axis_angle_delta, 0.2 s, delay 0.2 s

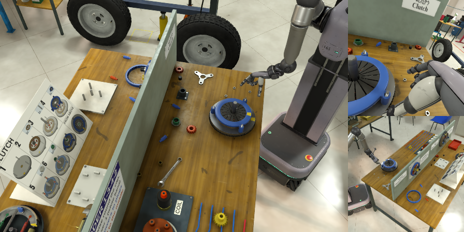R 447 -189 129, 53 0 -85, 0 -100 0, 60, tips 13 -10 103, 13 89 104, 5 36 63, -8 34 55. Base. Camera 1463 282 1244, -46 -43 -78, -69 73 0

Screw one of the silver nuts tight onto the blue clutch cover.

position: -0.5 -1.6 -0.2; rotation: -0.48 0.26 0.84 11.7; gripper: 3.3; thumb: 0.0 1.8 -1.1; index: -0.1 -2.1 -1.2; middle: 0.0 0.0 0.0; ring: 0.0 0.0 0.0
base: 0.0 0.0 0.0
